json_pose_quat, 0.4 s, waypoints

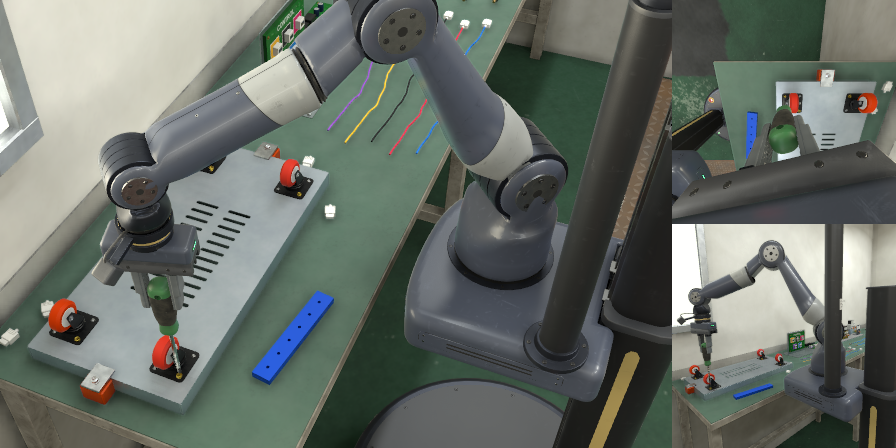R 439 356 185, 0 0 -100, 96 29 0, 31. Base. Camera -57 944 1049, 27 -66 -70, -92 -39 0
{"arm": {"position": [0.439, 0.356, 0.185], "rotation": [0.000, 0.595, 0.804, -0.002], "gripper": 0.031}, "base": [0.000, 0.000, 0.000]}

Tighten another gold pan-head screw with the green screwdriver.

{"arm": {"position": [0.438, 0.355, 0.185], "rotation": [-0.001, 0.176, 0.984, -0.002], "gripper": 0.021}}
